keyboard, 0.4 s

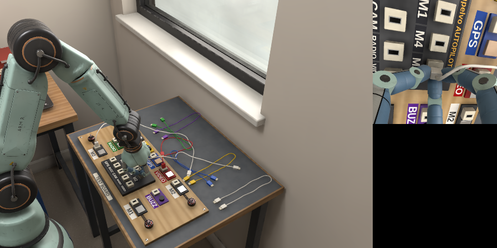R -158 879 869, 6 97 22, 97 -11 23, 6, tips 0 -13 146, 9 10 145, -5 3 142. Base. Camera 934, 0 61 79, 100 0 0

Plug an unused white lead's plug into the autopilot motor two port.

> d1 f3 w1 k5 q2 j9 x5 thumb 0 5 -2 index -5 -3 -4 middle 6 -2 -4
